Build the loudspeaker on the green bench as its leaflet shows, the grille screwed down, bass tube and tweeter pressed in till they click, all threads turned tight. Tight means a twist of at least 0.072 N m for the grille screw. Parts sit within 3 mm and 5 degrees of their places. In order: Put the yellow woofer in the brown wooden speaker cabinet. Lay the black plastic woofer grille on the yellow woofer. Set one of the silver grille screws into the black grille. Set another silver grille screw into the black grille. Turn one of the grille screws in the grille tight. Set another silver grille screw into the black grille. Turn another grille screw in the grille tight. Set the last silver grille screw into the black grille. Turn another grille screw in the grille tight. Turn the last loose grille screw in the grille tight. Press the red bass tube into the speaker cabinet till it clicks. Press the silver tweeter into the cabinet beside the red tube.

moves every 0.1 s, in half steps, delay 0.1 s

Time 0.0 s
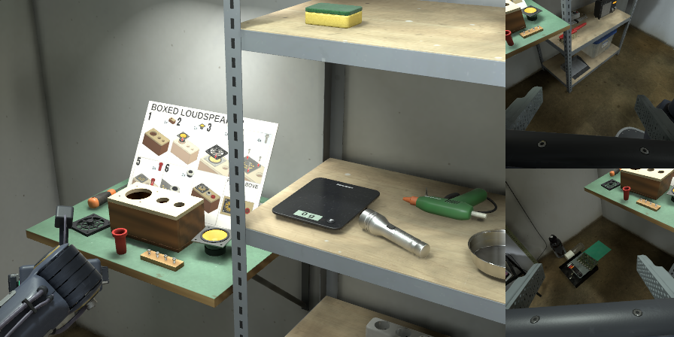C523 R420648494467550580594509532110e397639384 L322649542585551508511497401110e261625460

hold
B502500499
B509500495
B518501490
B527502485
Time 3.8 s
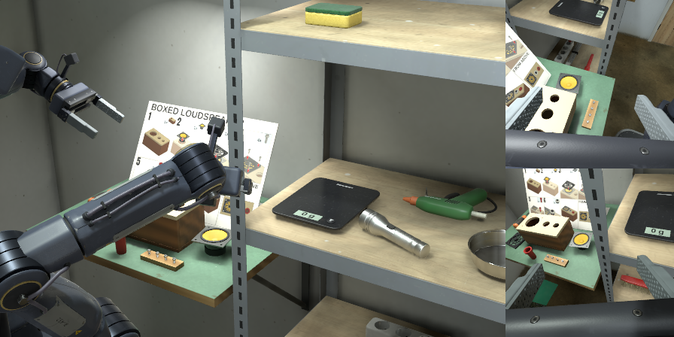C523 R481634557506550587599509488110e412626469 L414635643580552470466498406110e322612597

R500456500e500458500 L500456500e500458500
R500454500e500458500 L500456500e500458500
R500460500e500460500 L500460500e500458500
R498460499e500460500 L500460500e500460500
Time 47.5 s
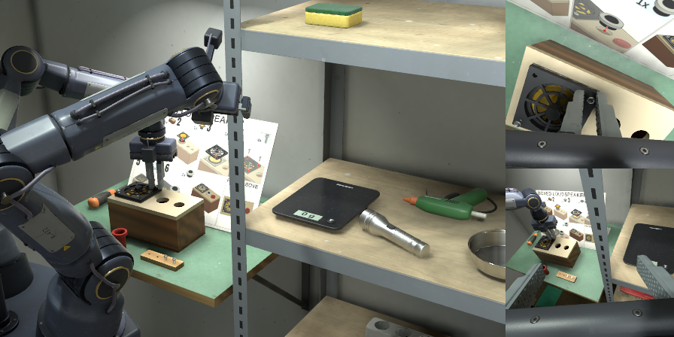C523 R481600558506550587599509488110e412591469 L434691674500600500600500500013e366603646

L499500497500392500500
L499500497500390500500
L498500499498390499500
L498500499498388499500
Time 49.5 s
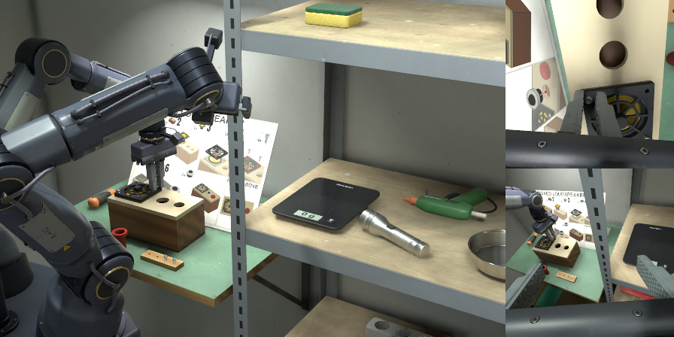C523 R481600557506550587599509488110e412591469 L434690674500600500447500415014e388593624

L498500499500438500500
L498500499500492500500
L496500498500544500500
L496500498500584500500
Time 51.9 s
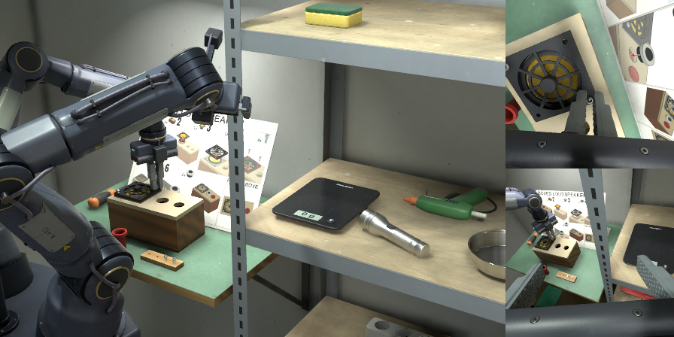C523 R481600557506550587599509488110e412591469 L434691674499600500593501536008e367602645

L498500499498610499500e481522522
L498500499500602500510
L498500499501564498506
L498500499500518500500
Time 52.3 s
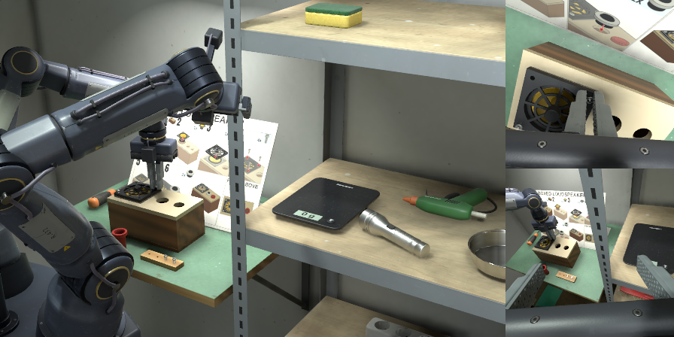C523 R481600557506550587599509488110e412591469 L434691674500600500592500461008e364606648

hold
hold
hold
hold
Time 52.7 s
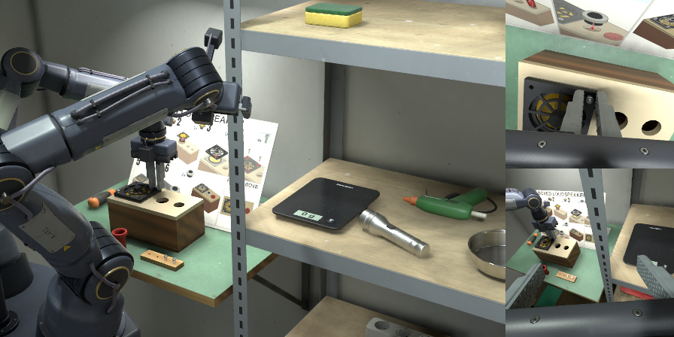C523 R481600557506550587599509488110e412591469 L434691674499600500591500459014e365606648

hold
L498500499501456498500
L498500499500414500500
L499500497498394499500
L499500497500390500500
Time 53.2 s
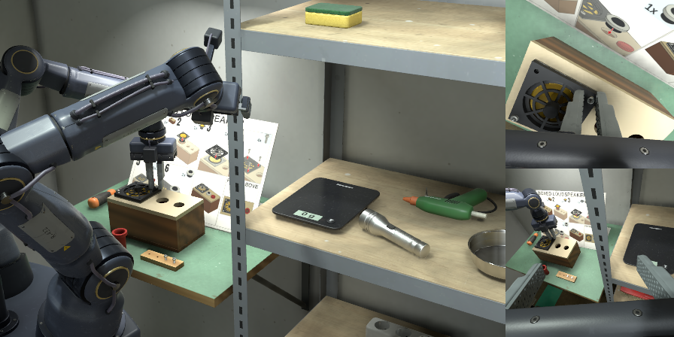C523 R481600557506550587599509488110e412591469 L434691674500600500600500510014e366603646

L498500499500390500500
L499500497500388500500
L499500497500390500500
L499500497500390500500
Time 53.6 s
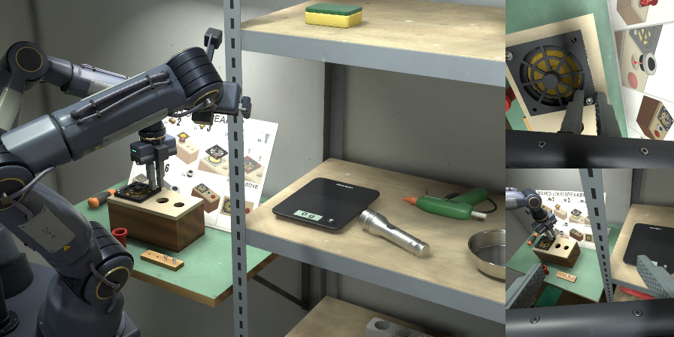C523 R481600557506550587599509488110e412591469 L434691674500600500560500580014e370600642

L498500499500388500500
L498500499500390500500
L498500499500390500500
L498500499500388500500
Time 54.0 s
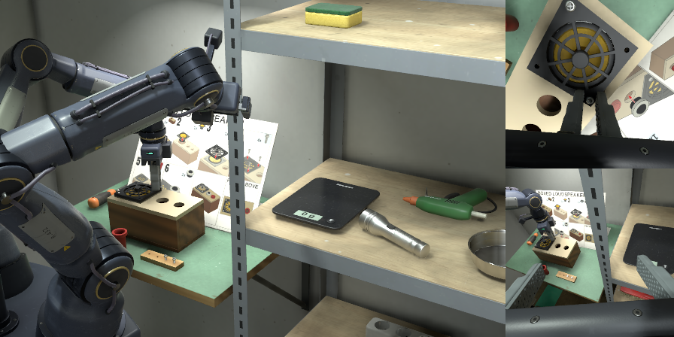C523 R481600557506550587599509488110e412591469 L434691674500600500480500598014e374597638

L498500499500390500500
L498500499500390500500
L498500499500388500500
L498500499500388500500
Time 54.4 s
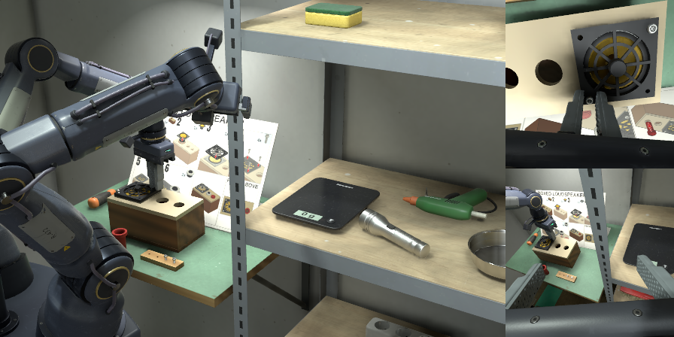C523 R481600557506550587599509488110e412591469 L434691674500600500415500552014e378595633

L498500499500390500500e517494484
L498500499500388500500
L498500499500388500500
L498500499500388500500
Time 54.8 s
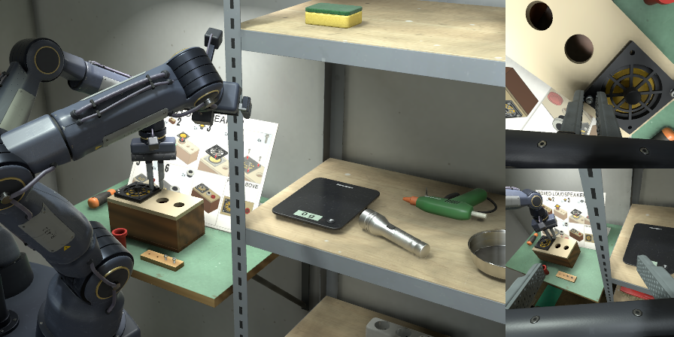C523 R481600557506550587599509488110e412591469 L434691674500600500404500472014e382594629

L498500499500388500500
L498500499500390500500
L498500499500388500500
L496500498500398500486
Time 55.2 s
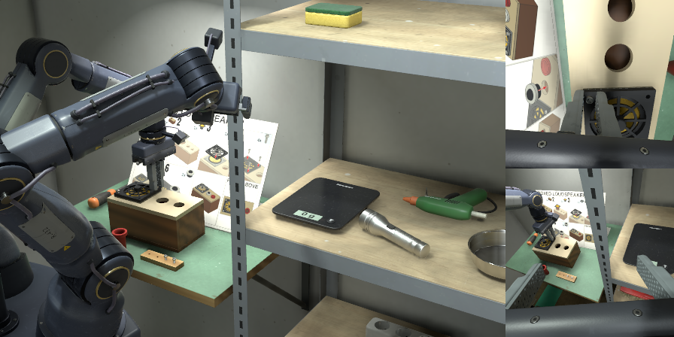C523 R481600557506550587599509488110e412591469 L434690674500600500457500410014e388593624

L496500498500440500500
L498500499500490500500
L498500499500544500500
L498500499500584500500
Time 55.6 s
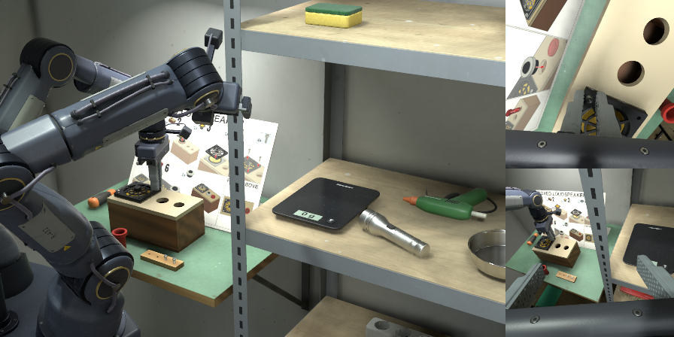C523 R481600557506550587599509488110e412591469 L434690674500600500469500405011e389593623

L498500499500604500500
L498500499501610498500
L498500499501612498500
L498500499500612500500
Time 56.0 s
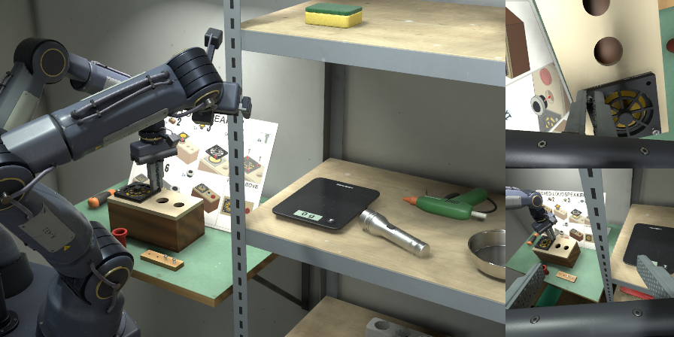C523 R481600557506550587599509488110e412591469 L434691674500600500410500457008e383593628

L498500499500610500500
L498500499500612500500
L498500499500610500500
L498500499500612500500
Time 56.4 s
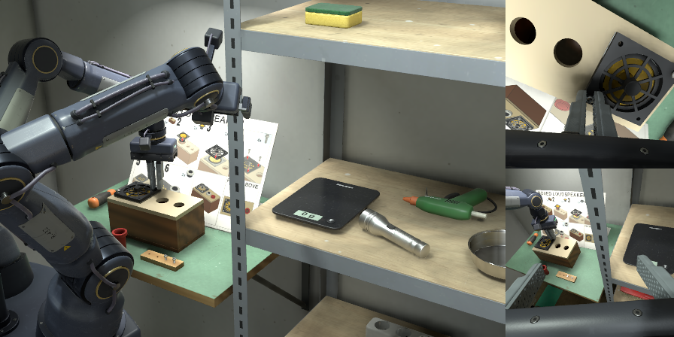C523 R481600557506550587599509488110e412591469 L434691674500600500407500537008e379595632

L498500499500612500500
L498500499500610500500
L498500499500610500500
L498500499500612500500
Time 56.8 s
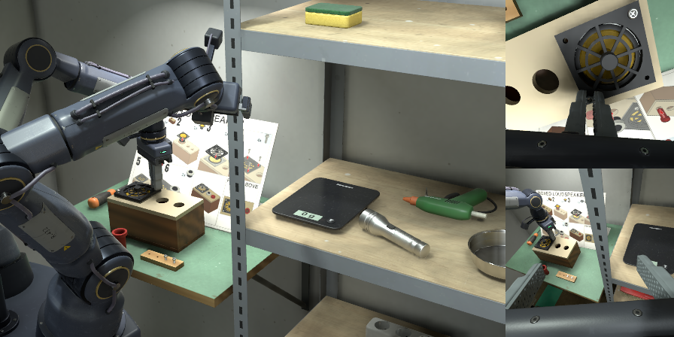C523 R481600557506550587599509488110e412591469 L434691674500600500465500594008e374597637

L498500499500612500500
L498500499500612500500
L498500499500612500500
L498500499500612500500
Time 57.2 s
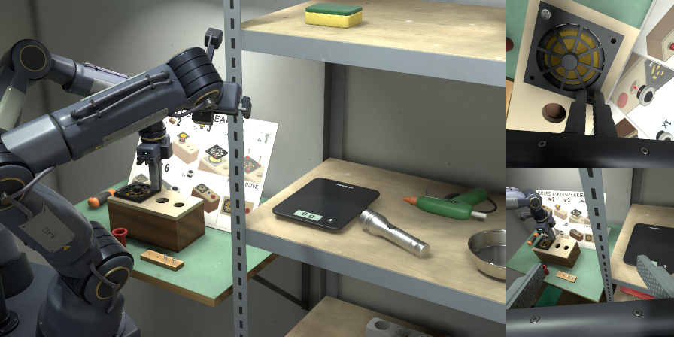C523 R481600557506550587599509488110e412591469 L434691674500600500546500589008e371599641

L498500499500610500500
L498500499500612500500
L498500499500612500500e480520524
L498500499500612500500
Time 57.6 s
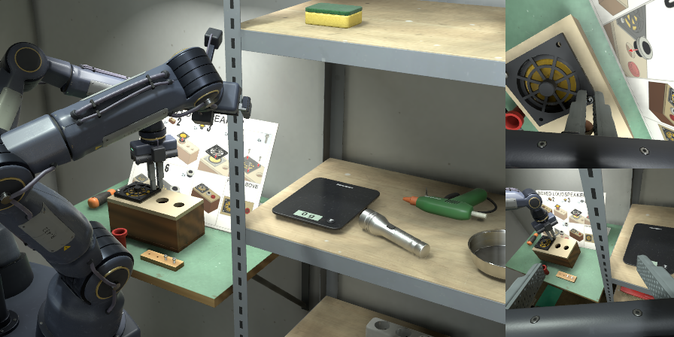C523 R481600557506550587599509488110e412591469 L434691674500600500596500526008e367602645

L498500499500614500500
L498500499500604500510
L498500499500562500506
L498500499500510500500
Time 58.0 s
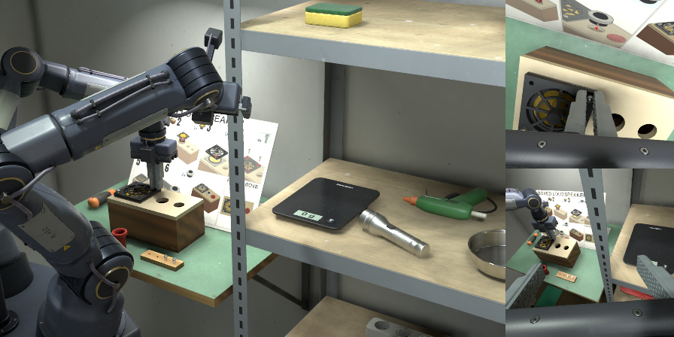C523 R481600557506550587599509488110e412591469 L434691674500600500591500459008e364606649

L498500499500456500500
L498500499500416500500
L498500499500398500500
L498500499500392500500
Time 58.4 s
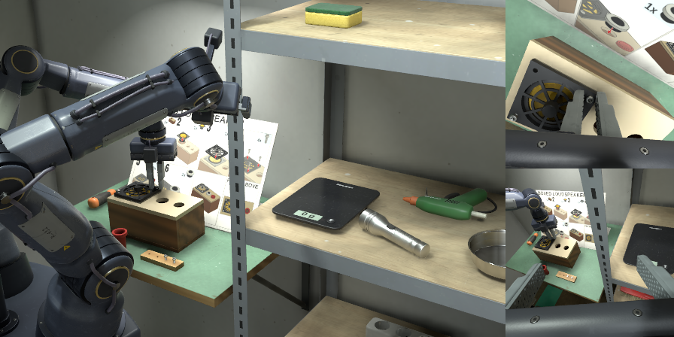C523 R481600557506550587599509488110e412591469 L434691674500600500600500509014e366603646

L498500499500388500500
L498500499500388500500
L498500499500388500500
L499500497500390500500
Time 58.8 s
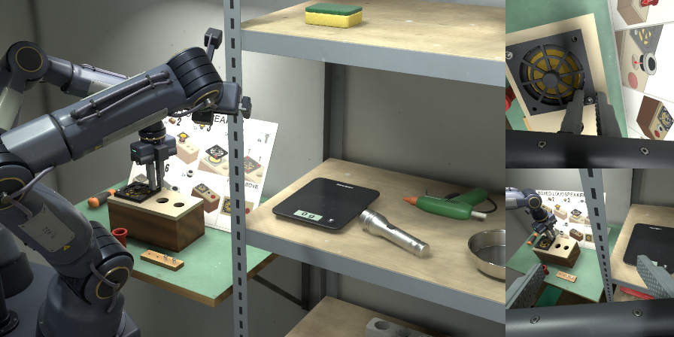C523 R481600557506550587599509488110e412591469 L434691674500600500551500586014e370600642

L499500497500390500500
L498500499500390500500
L498500499500390500500
L498500499500390500500
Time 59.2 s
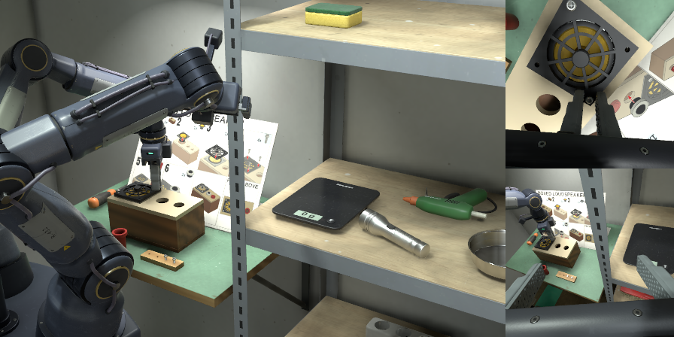C523 R481600557506550587599509488110e412591469 L434691674500600500481500598014e373597638

L499500497500390500500
L499500497500388500500
L498500499500388500500
L498500499500388500500
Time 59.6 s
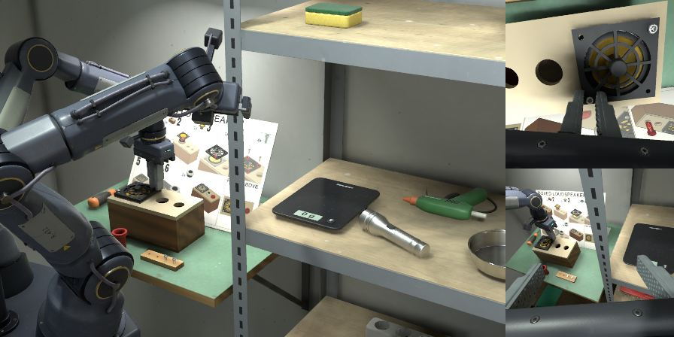C523 R481600557506550587599509488110e412591469 L434691674500600500409500542014e378595633

L500500500500390500500
L498500499500390500500e517496484
L497500501500390500500
L496500498500390500500
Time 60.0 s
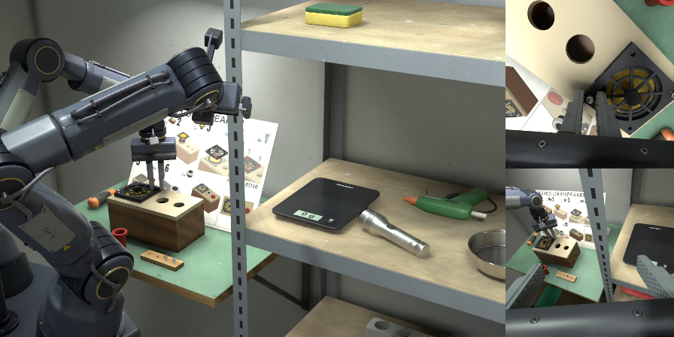C523 R481600557506550587599509488110e412591469 L434691674500600500404500471014e382594629

L498500499500390500500
L498500499500390500500
L498500499500390500500
L498500499500398500486
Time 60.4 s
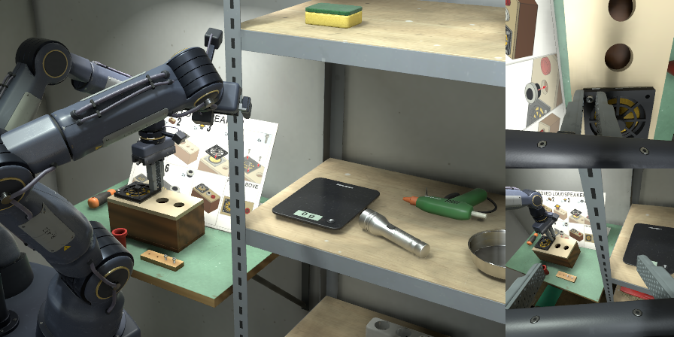C523 R481600557506550587599509488110e412591469 L434690674500600500457500410014e387593624

L498500499500440500500
L496500498500484500500
hold
hold
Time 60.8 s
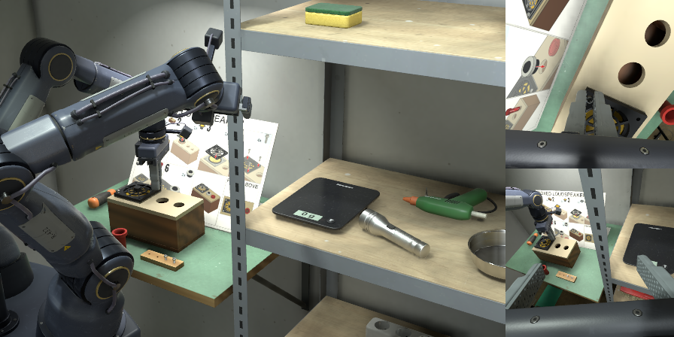C523 R481600557506550587599509488110e412591469 L434690674500600500481500402008e389593622

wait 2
L496500498500544500500
L496500498500588500500
L496500498500606500500
L496500498500610500500
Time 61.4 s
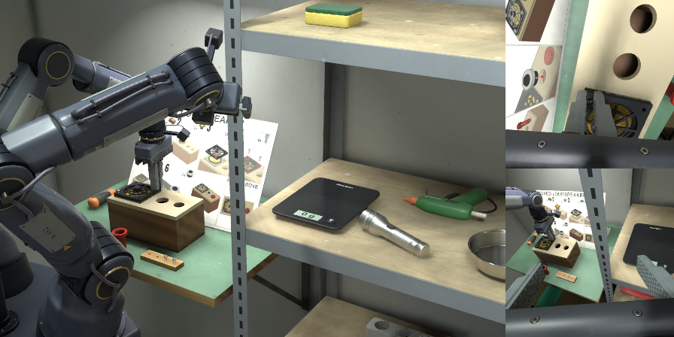C523 R481600557506550587599509488110e412591469 L434690674500600500444500417008e386593625

L498500499500612500500
L498500499500614500500
L498500499500612500500
L498500499500612500500
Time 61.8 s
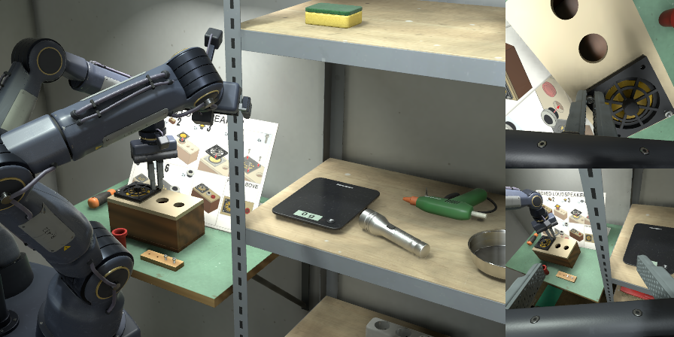C523 R481600557506550587599509488110e412591469 L434691674500600500401500487008e381594630

L498500499500610500500
L498500499500612500500
L498500499500610500500
L498500499500610500500
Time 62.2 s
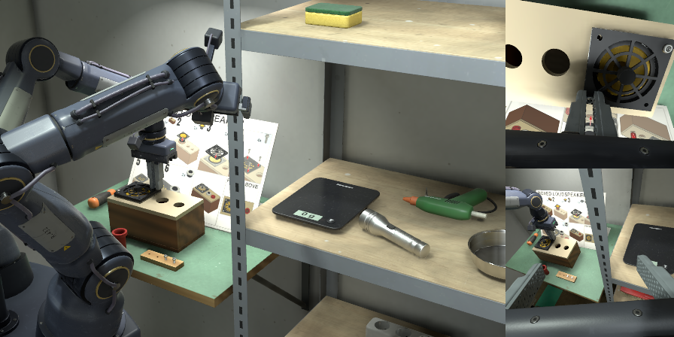C523 R481600557506550587599509488110e412591469 L434691674500600500423500564008e376595635

L498500499500612500500
L498500499500610500500
L498500499500612500500
L498500499500610500500
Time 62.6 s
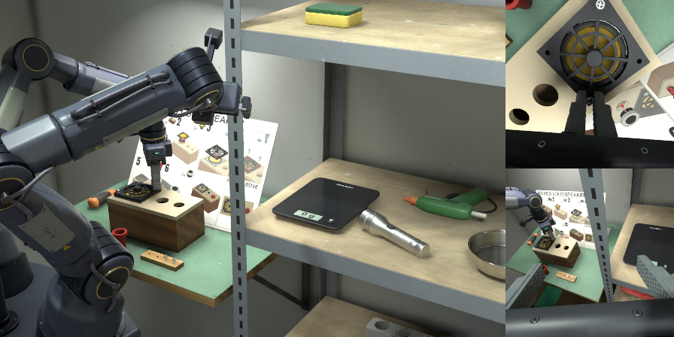C523 R481600557506550587599509488110e412591469 L434691674500600500496500600008e372598639

L498500499500608500500
L498500499500612500500
L498500499500610500500
L498500499500612500500
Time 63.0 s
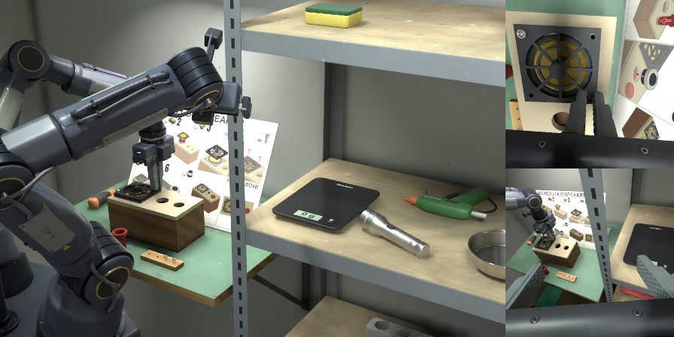C523 R481600557506550587599509488110e412591469 L434691674500600500578500563008e369601643

L498500499500610500500
L498500499500610500500e481522522
L498500499500612500500
L498500499500604500510
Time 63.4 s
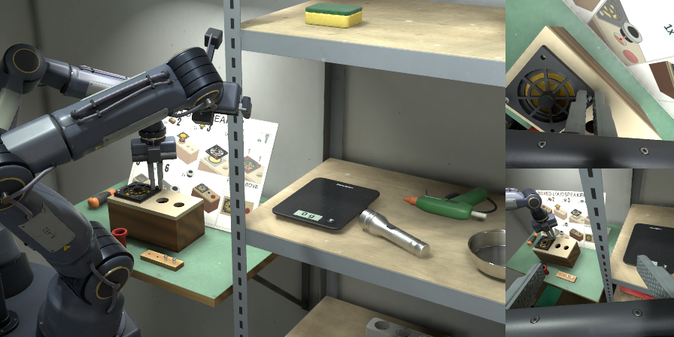C523 R481600557506550587599509488110e412591469 L434691674500600500600500494008e365605648

L498500499500560500506
L498500499500508500500
L498500499500456500500
L498500499500416500500
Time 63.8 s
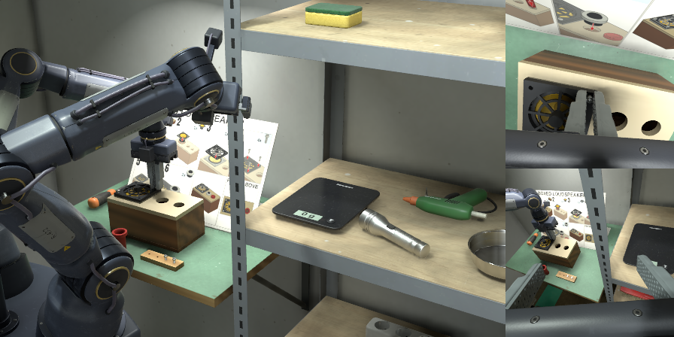C523 R481600557506550587599509488110e412591469 L434691674500600500593500464012e365605648

L498500499500396500500
L499500497500390500500
L498500499500390500500
L496500498500390500500
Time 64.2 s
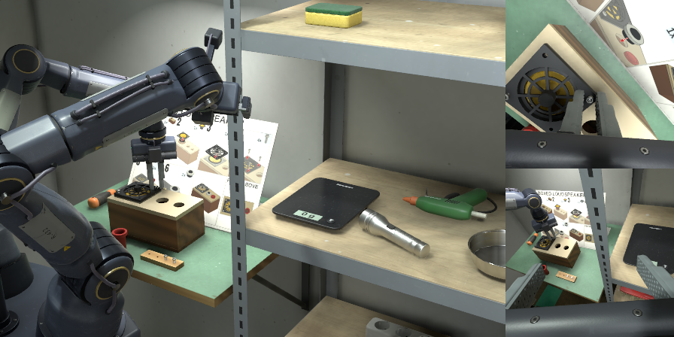C523 R481600557506550587599509488110e412591469 L434691674500600500587500549014e368602644

L498500499500388500500
L499500497500390500500
L499500497500390500500
L498500499500388500500
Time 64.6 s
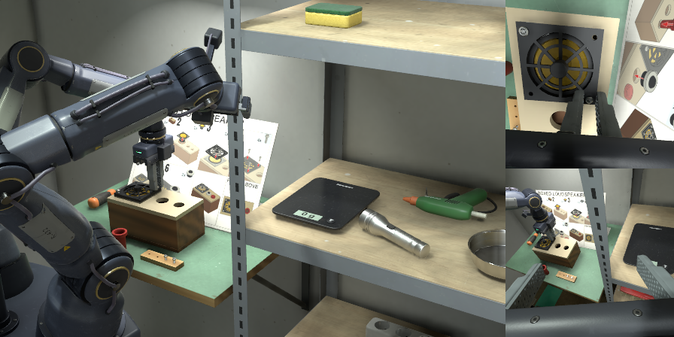C523 R481600557506550587599509488110e412591469 L434691674500600500532500595014e371599640

L498500499500388500500
L498500499500388500500
L498500499500392500500
L498500499500390500500
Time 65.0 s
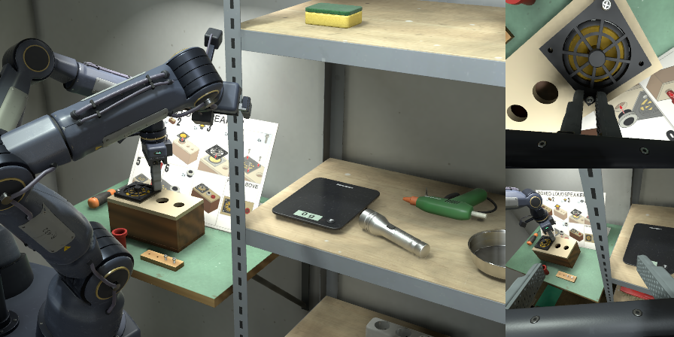C523 R481600557506550587599509488110e412591469 L434691674500600500452500588014e375596636

L498500499500388500500
L496500498500390500500
L498500499500388500500
L498500499500388500500
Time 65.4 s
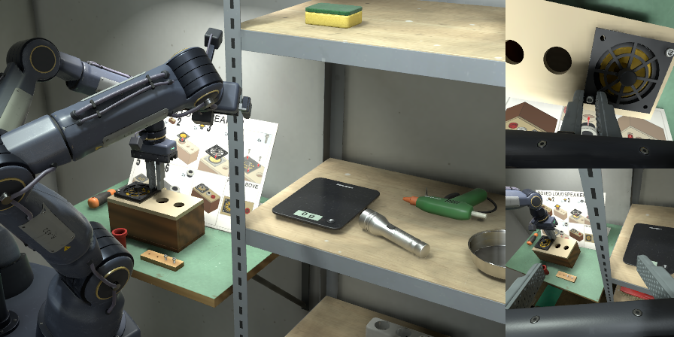C523 R481600557506550587599509488110e412591469 L434691674500600500403500522014e380594631

L498500499500392500500
L498500499500392500500e517496484
L498500499500390500500
L498500499500390500500
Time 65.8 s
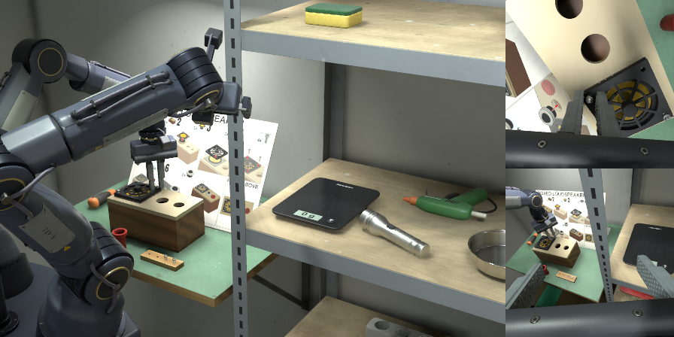C523 R481600557506550587599509488110e412591469 L434691674500600500417500444014e384593627

L498500499500390500500
L498500499500398500486
L496500498500438500500
L496500498500490500500
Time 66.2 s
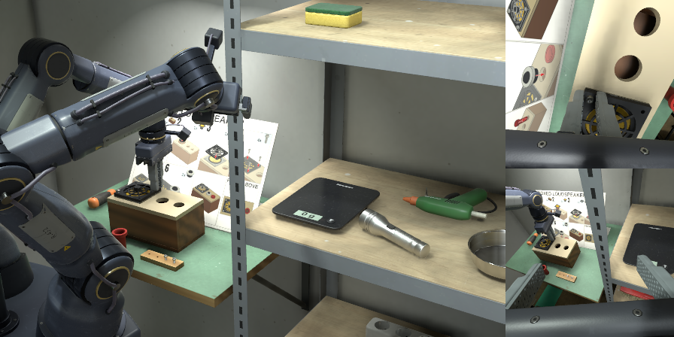C523 R481600557506550587599509488110e412591469 L434690674500600500480500402011e389593622

L496500498500544500500
L496500498500586500500
L496500498500604500500
L496500500500610500500
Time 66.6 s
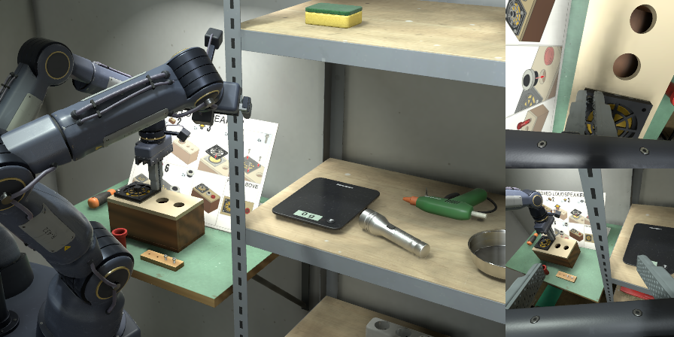C523 R481600557506550587599509488110e412591469 L434690674500600500444500417008e386593625

L497500501500612500500
L497500501500610500500
L497500501500612500500
L497500501500612500500
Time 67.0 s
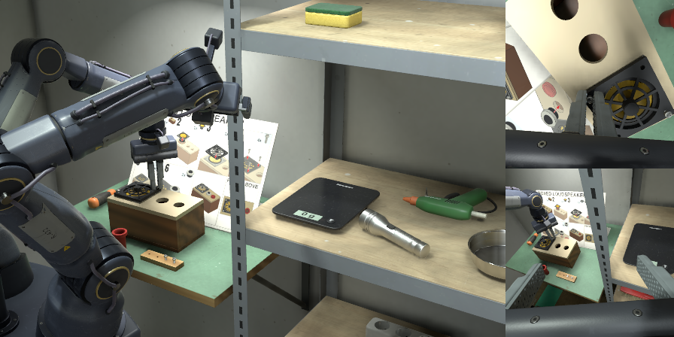C523 R481600557506550587599509488110e412591469 L434691674500600500401500486008e381594630

L497500501500610500500
L498500499500612500500
L498500499500612500500
L498500499500612500500
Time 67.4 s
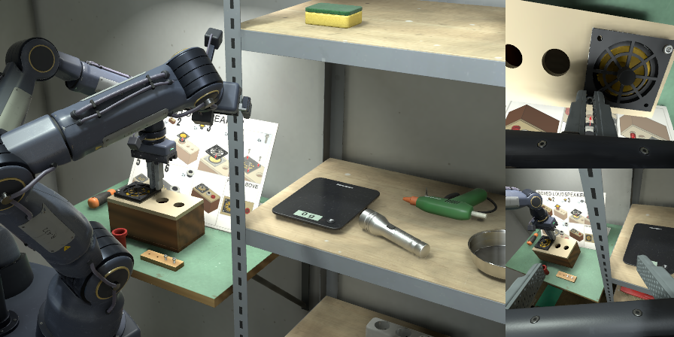C523 R481600557506550587599509488110e412591469 L434691674500600500430500572008e376596635

L498500499500612500500
L498500499500610500500
L498500499500612500500
L498500499500612500500
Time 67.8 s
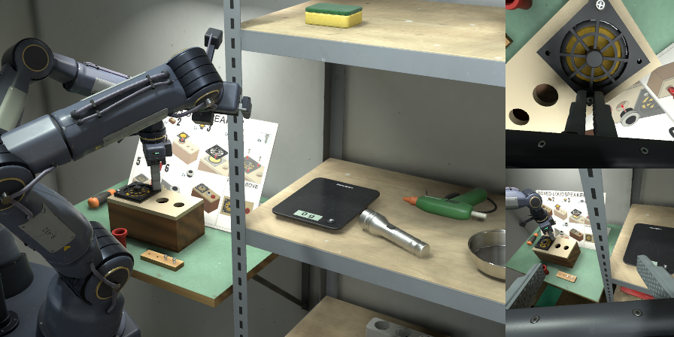C523 R481600557506550587599509488110e412591469 L434691674500600500496500600008e372598639

L498500499500612500500
L498500499500610500500
L498500499500608500500
L498500499500610500500
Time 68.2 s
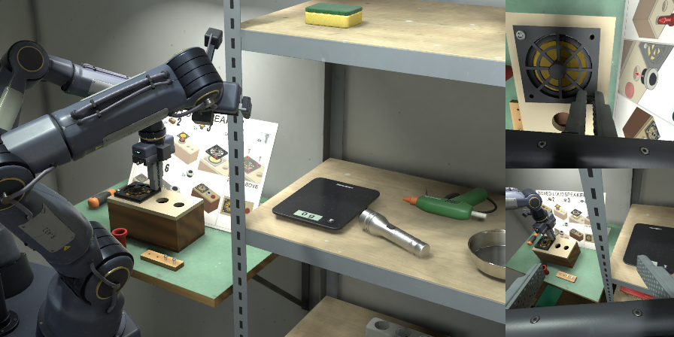C523 R481600557506550587599509488110e412591469 L434691674500600500571500570008e368601643

L499500497500612500500
L499500497500612500500
L498500499500612500500e481522522
L498500499500604500510
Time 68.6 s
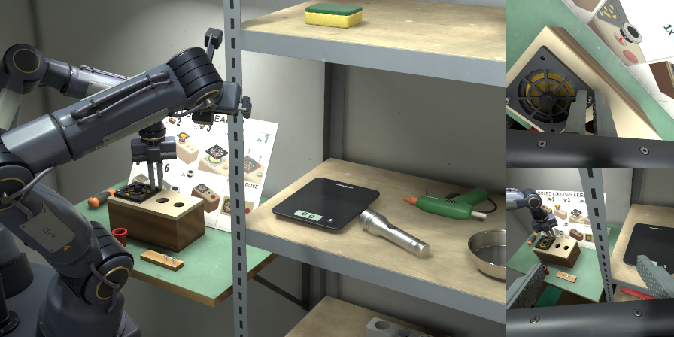C523 R481600558506550587599509488110e412591469 L434691674500600500600500495008e365605648

L498500499500562500506
hold
hold
hold
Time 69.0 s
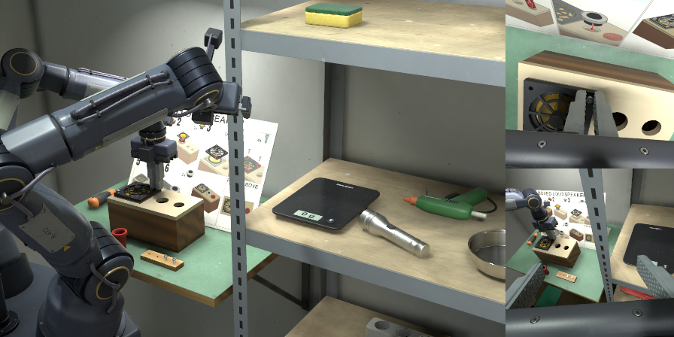C523 R481600557506550587599509488110e412591469 L434691674500600500591500459015e364606649

hold
hold
hold
L499500497500456500500
L499500497500412500500
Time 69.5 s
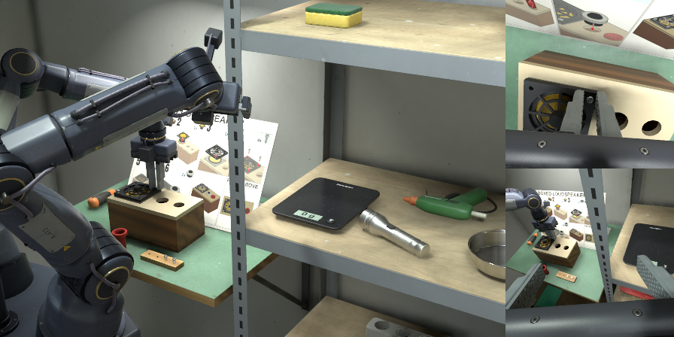C523 R481600558506550587599509488110e412591469 L434691674500600500596500471014e365606648

L498500499500394500500
L497500501500392500500
L497500501500390500500
L497500501500388500500
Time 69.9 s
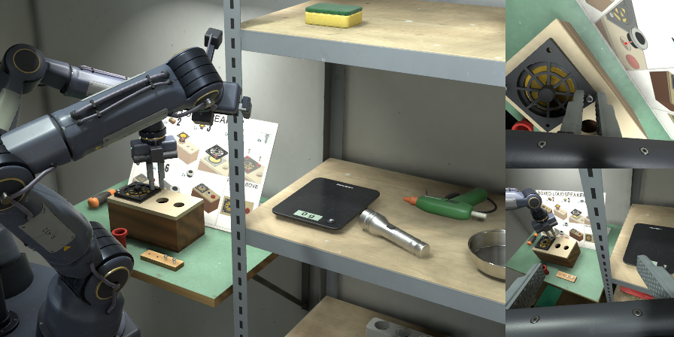C523 R481600557506550587599509488110e412591469 L434691674500600500587500549014e368602645

L499500497500390500500
L499500497500392500500
L499500497500390500500
L498500499500388500500
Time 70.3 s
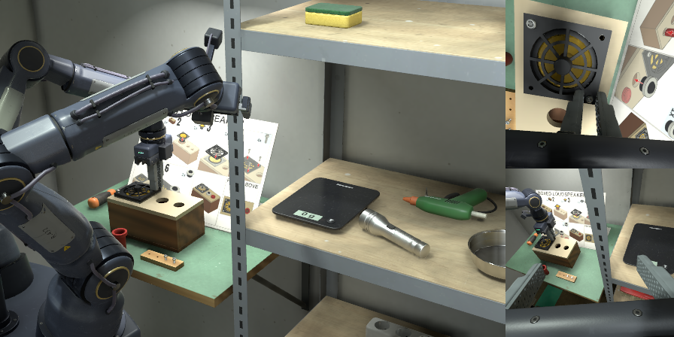C523 R481600557506550587599509488110e412591469 L434691674500600500522500597014e371599640

L496500498500390500500
L498500499500392500500
L498500499500388500500
L498500499500390500500
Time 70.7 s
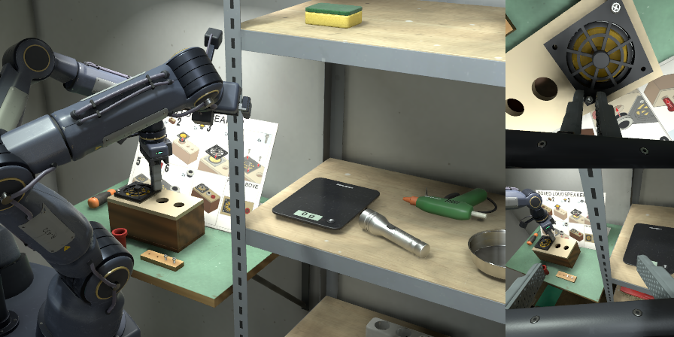C523 R481600557506550587599509488110e412591469 L434691674500600500443500582014e375596636

L499500497500390500500
L499500497500388500500
L498500499500388500500
L498500499500390500500
